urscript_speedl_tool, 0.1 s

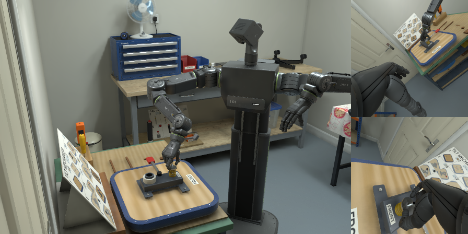R -21 739 1273, 0 100 2, -55 1 -83, 20, tips 14 16 91, 14 61 92, 5 38 55, -8 36 49, -18 34 44. L 461 521 1215, 0 100 0, 93 0 38, 81, tips 13 10 103, 18 -89 104, 3 -90 105, -11 -90 102, -24 -88 86. Base. Camera 890, 0 36 93, 100 1 0

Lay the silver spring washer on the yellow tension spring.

speedl(in_tool([0.000, 0.000, 0.000, 0.00, 0.00, 0.00]), a=5) # right
rq_move(175) # right
set_thumb([-0.006, -0.021, 0.010]) # right
set_index([-0.009, 0.031, 0.005]) # right
set_middle([0.000, 0.000, 0.016]) # right
set_ring([0.000, 0.000, 0.000]) # right
set_little([0.000, 0.000, 0.000]) # right
speedl(in_tool([0.000, 0.000, 0.000, 0.00, 0.00, 0.00]), a=5) # left
rq_move(0) # left
set_thumb([0.000, 0.000, 0.000]) # left
set_index([0.000, 0.000, 0.000]) # left
set_middle([0.000, 0.000, 0.000]) # left
set_ring([0.000, 0.000, 0.000]) # left
set_little([0.000, 0.000, 0.000]) # left
set_base([0.000, 0.000, 0.00])
